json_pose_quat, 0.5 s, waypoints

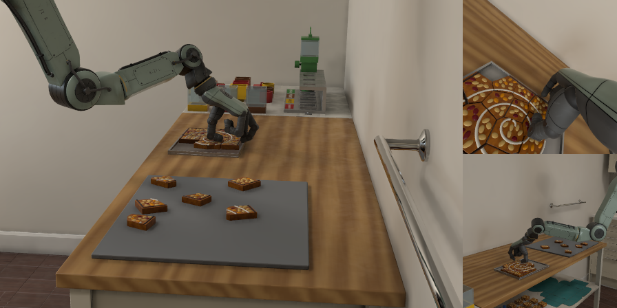R 627 265 17, 0 0 -100, 96 -27 0, 29, tips 22 23 129, 22 89 131, 8 54 83, -13 49 75. Base. Camera 331 -1643 513, 15 95 -26, 99 -15 1
{"arm": {"position": [0.627, 0.265, 0.017], "rotation": [0.000, 0.798, 0.603, 0.000], "gripper": 0.029, "thumb": [0.022, 0.023, 0.129], "index": [0.022, 0.089, 0.131], "middle": [0.008, 0.054, 0.083], "ring": [-0.013, 0.049, 0.075]}, "base": [0.000, 0.000, 0.000]}

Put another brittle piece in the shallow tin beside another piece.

{"arm": {"position": [0.627, 0.259, 0.031], "rotation": [0.000, 0.803, 0.596, 0.000], "index": [0.022, 0.090, 0.131], "middle": [0.008, 0.052, 0.089], "ring": [-0.013, 0.049, 0.079]}}
